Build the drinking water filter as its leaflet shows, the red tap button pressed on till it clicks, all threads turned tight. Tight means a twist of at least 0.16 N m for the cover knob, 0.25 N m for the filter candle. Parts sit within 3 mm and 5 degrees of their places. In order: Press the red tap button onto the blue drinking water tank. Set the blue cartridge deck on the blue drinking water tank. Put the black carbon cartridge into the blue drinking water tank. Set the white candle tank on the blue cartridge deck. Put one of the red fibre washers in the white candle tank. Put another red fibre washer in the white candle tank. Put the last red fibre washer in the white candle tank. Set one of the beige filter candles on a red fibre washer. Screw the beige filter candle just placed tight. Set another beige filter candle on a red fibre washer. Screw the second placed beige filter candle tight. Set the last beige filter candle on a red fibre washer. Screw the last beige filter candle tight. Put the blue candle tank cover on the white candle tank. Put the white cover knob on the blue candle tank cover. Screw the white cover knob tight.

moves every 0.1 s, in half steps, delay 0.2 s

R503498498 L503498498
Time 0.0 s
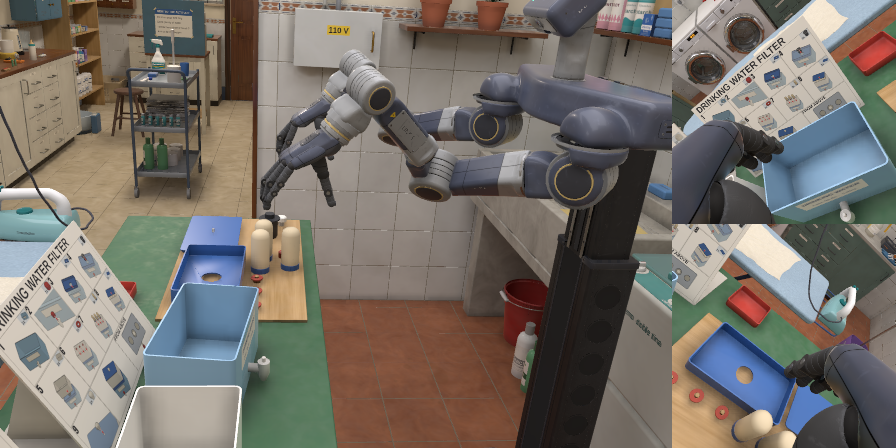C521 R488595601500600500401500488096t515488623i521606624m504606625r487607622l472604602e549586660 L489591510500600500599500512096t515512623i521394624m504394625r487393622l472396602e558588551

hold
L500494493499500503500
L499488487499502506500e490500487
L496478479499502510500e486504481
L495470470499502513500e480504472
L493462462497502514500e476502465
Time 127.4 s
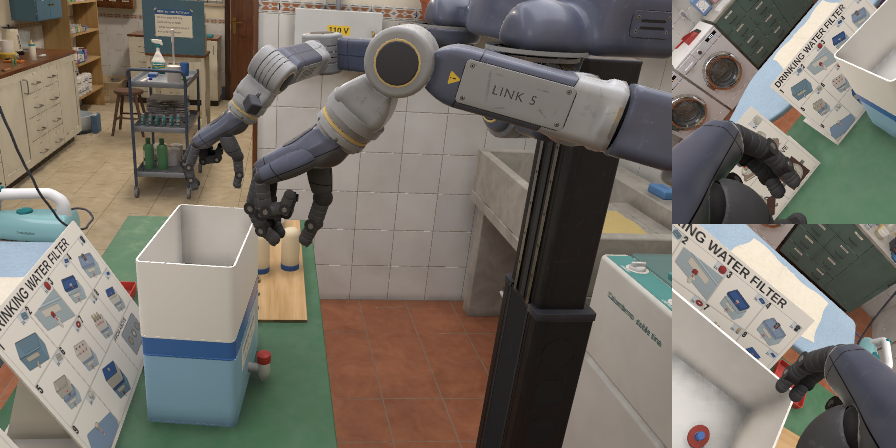C521 R448589525505600505400505499064t515507624i524586625m506586625r490541565l478539559e496534598 L491566412500600501597500474020t515470624i524435626m506435626r490460566l479461559e588527376

R513554593498514501500
R513556593499512503500e568524549
R513556593501512502500
R512554591500514500500
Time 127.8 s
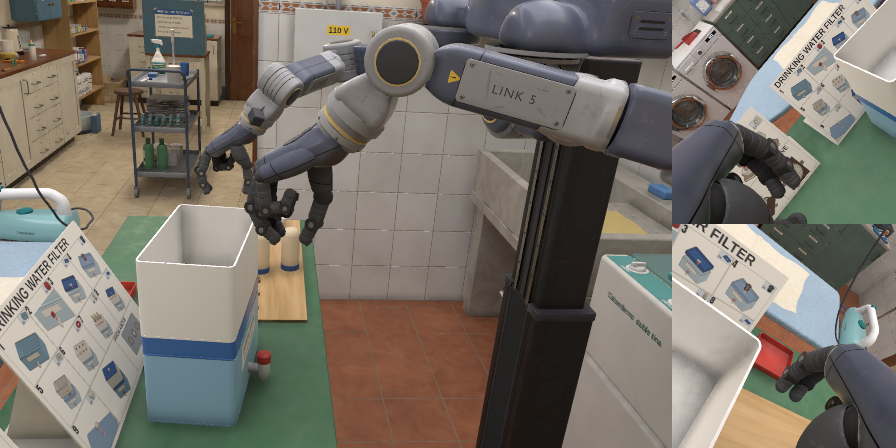C521 R450600545504600503401504509064t515507624i524586625m506586625r490540566l478539559e508539610 L491566412500600501597500474020t515470624i524435626m506435626r490460566l479461559e588527376

R512554591498514501500e568524530
R513556593499514503500e568520526
R513556593499514503500e565518521
R513554593499514503500e562520516
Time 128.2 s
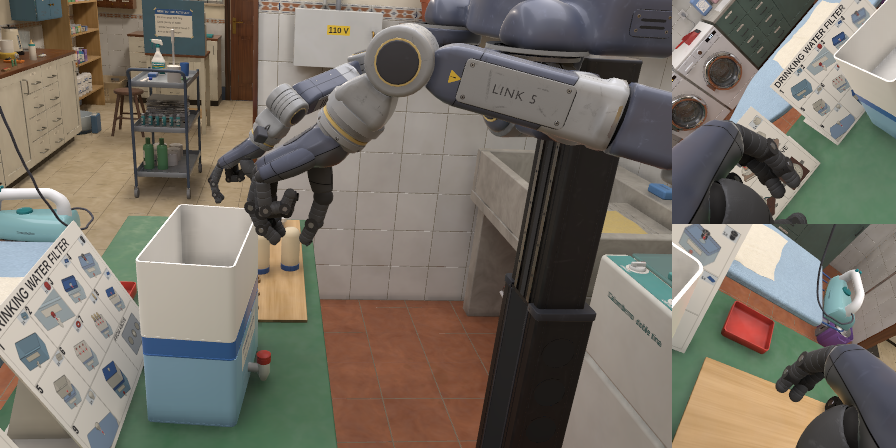C521 R452612565504600502402503519064t515507624i524586625m506586625r490540566l478539559e524544619 L491566412500600501597500474020t515470624i524435626m506435626r490460566l479461559e588527376

R512554591499514503500e554518511
R512554591499514503500e549516507
R512554591499514503500e544518503
R512554591499514503500e539518502
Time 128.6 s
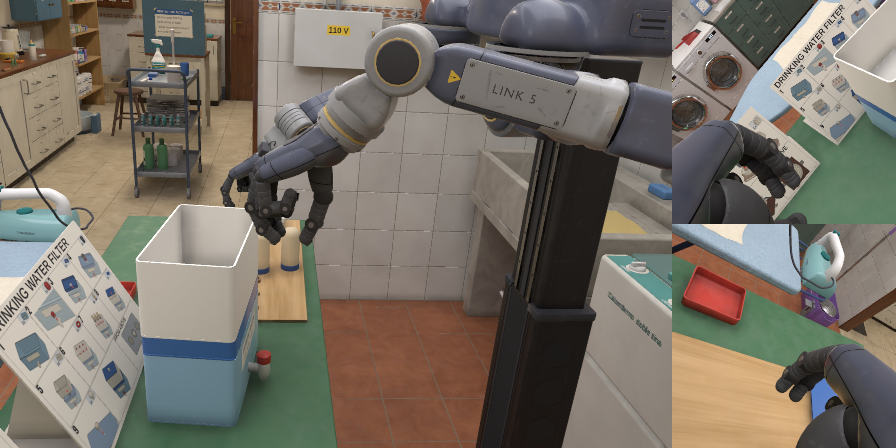C521 R454624586502600501405502530064t515507624i524586625m506586625r490540566l478539559e538548623 L491566412500600501597500474020t515470624i524435626m506435626r490460566l479461559e587527376

R512554591501514502500
R512550587501512502500
R511546578499512503500
R510534557499510503500
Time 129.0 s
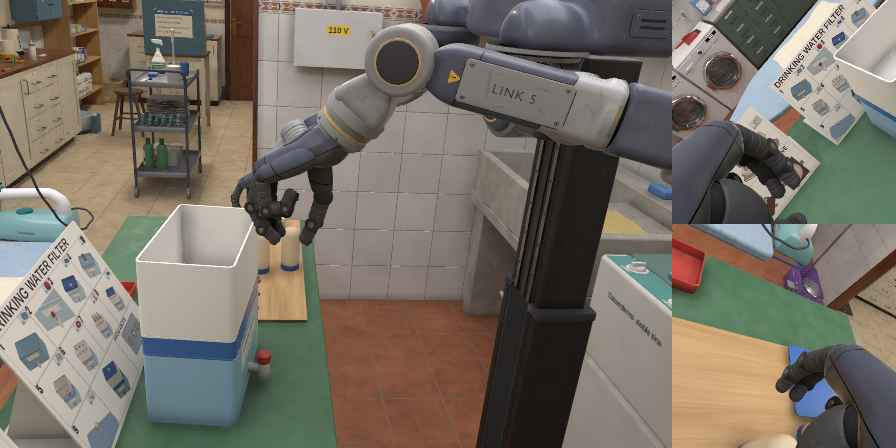C521 R457637606501600501408501540064t515507624i524586625m506586625r490540566l478539559e546552623 L491566412500600501597500474020t515470624i524435626m506435626r490460566l479461559e587527376

R507520538500506500500
R503508517
hold
hold
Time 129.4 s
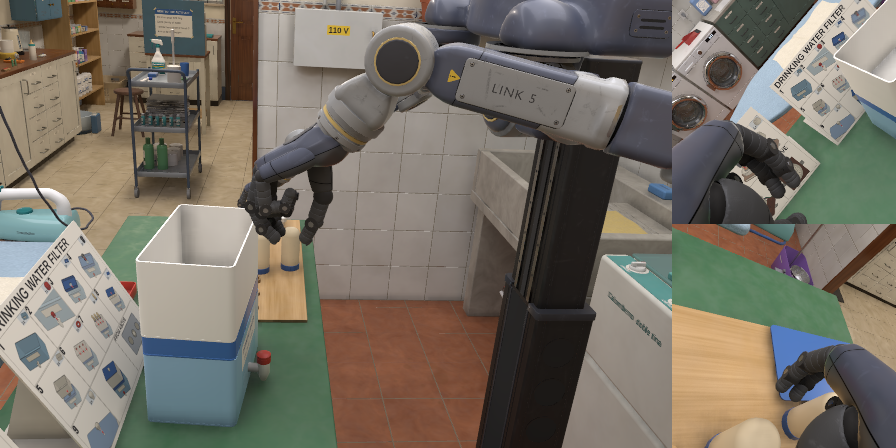C521 R458644617501600500411501545064t515507624i524586625m506586625r490540566l478539559e549555623 L491566412500600501597500474020t515470624i524435626m506435626r490460566l479461559e587527376

hold
hold
R502498499
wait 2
R504510500e499504498
R508522502501500502500e500512496
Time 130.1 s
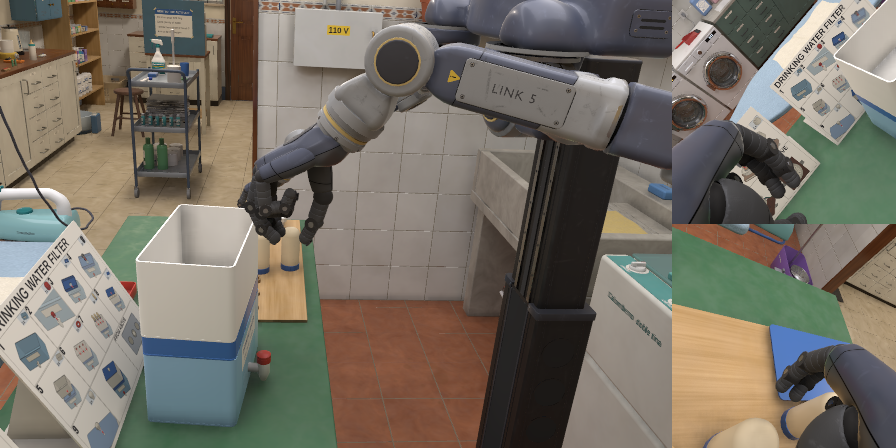C521 R458644617501600500411500545064t515507624i524586625m506586625r490540566l478539559e549555623 L491566412500600501597500474020t515470624i524435626m506435626r490460566l479461559e587527376

R509532504
R509540504
R506542501
R503538501t500504500i500497500m500497500
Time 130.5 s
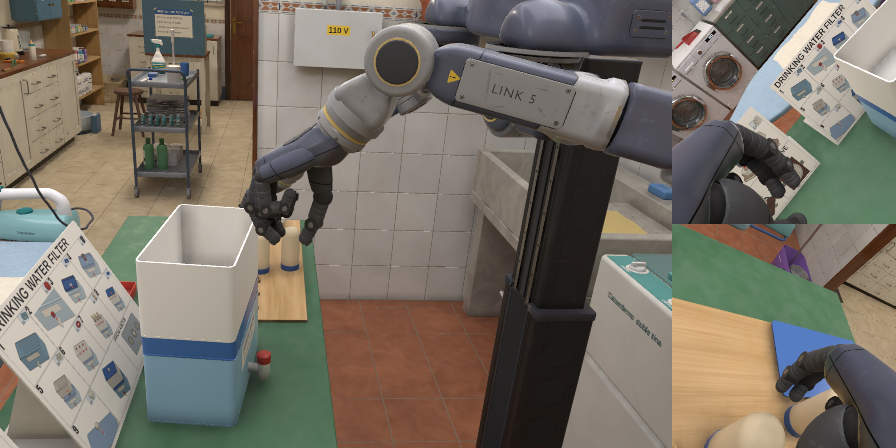C521 R459648618500600500411500545064t515507624i524586625m506586625r490540566l478539559e549558622 L491566412500600501597500474020t515470624i524435626m506435626r490460566l479461559e587527376

R503526501t500506500m500498500
R503516501t500503500m500497500
R502508499t500506500i500497500m500497500
Rt500499500i500499500m500499500
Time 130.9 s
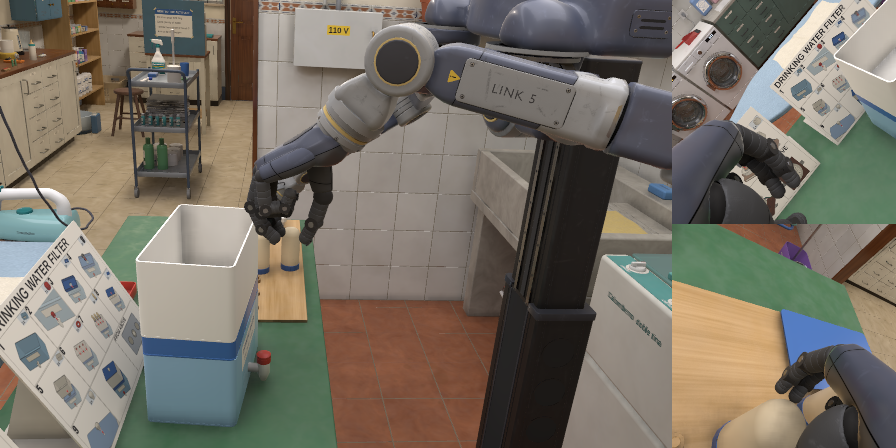C521 R459656618500600500411500545059t515510624i524584625m506584625r490540566l478539559e549563619 L491566412500600501597500474020t515470624i524435626m506435626r490460566l479461559e587527376

hold
Rt500503500i500496500m500496500
Rt500512500i500488500m500488500
Ri500488500m500488500
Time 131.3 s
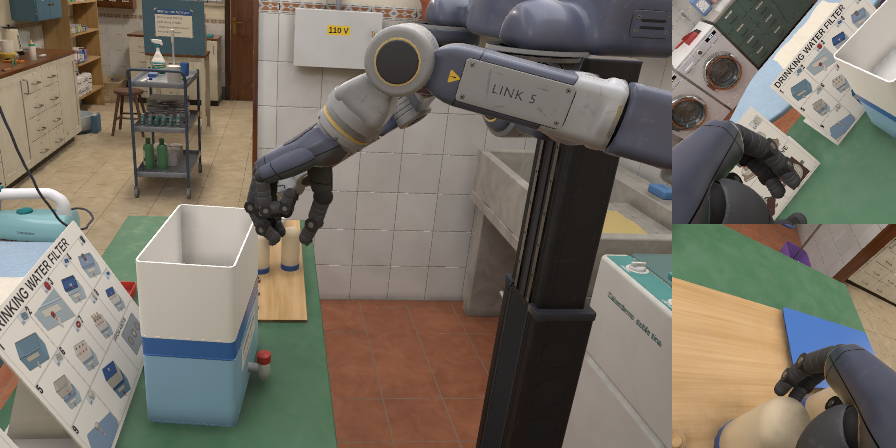C521 R459657618500600500411500545055t515512624i524582625m506582625r490540566l478539559e549564619 L491566412500600501597500474020t515470624i524435626m506435626r490460566l479461559e587527376

Rt500499500i500501500m500501500
Rt500506499i499501499m500500499r500500499
R503500501t501514498i499497499m500497498r500500497l501500497
Rt501517497i499493499m500494498
